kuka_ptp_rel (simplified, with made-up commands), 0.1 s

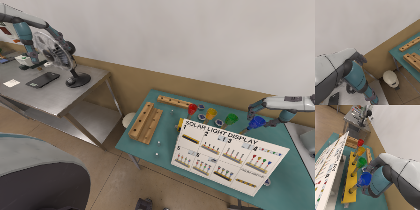R joints 101 77 -88 112 111 -56 -39, 588 -327 269, -1 2 -100, 40 92 2, 38, tips 22 27 153, 34 89 155, 9 82 153. L joints 10 68 55 115 79 -104 7, 441 628 498, 0 0 -100, -100 -1 0, 119, tips 21 14 152, 30 -130 154, 6 -130 154. Torso joints 520. Base. Camera 159 28 691, 62 23 -75, 35 -94 0

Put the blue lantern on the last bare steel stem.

R: PTP_REL {A1 -0.15, A2 -0.01, A3 -0.03, A4 -0.03, A5 -0.05, A6 0.14, A7 -0.10}
R: GRIP(23.7)
